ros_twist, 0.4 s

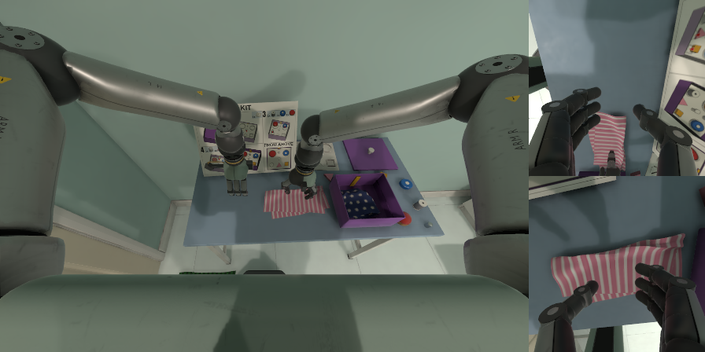R 472 -130 846, 0 -1 -100, -2 -100 1, 53, tips 0 -36 145, 23 35 147, 0 34 147, -23 35 147. L 475 90 898, 0 0 -100, 100 -1 0, 47, tips 0 33 145, 23 -31 147, 0 -31 147, -23 -31 147. Base. Head 0 56. Camera 127 0 1470, 56 0 -83, 0 -100 0

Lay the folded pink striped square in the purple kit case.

right_twist: {linear: {x: -0.015, y: 0.001, z: -0.029}, angular: {x: -0.03, y: 0.00, z: 0.15}}
right_gripper: {position: 0.054}
right_thumb: {thumb_x: 0.000, thumb_y: 0.000, thumb_z: 0.000}
right_index: {index_x: 0.000, index_y: 0.000, index_z: 0.000}
right_middle: {middle_x: 0.000, middle_y: 0.000, middle_z: 0.000}
right_ring: {ring_x: 0.000, ring_y: 0.000, ring_z: 0.000}
left_twist: {linear: {x: 0.000, y: 0.000, z: 0.000}, angular: {x: 0.00, y: 0.00, z: 0.00}}
left_gripper: {position: 0.047}
left_thumb: {thumb_x: 0.000, thumb_y: 0.000, thumb_z: 0.000}
left_index: {index_x: 0.000, index_y: 0.000, index_z: 0.000}
left_middle: {middle_x: 0.000, middle_y: 0.000, middle_z: 0.000}
left_ring: {ring_x: 0.000, ring_y: 0.000, ring_z: 0.000}
cmd_vel: {linear: {x: 0.000, y: 0.000}, angular: {z: 0.000}}
head: {pan: 0.00, tilt: 0.00}
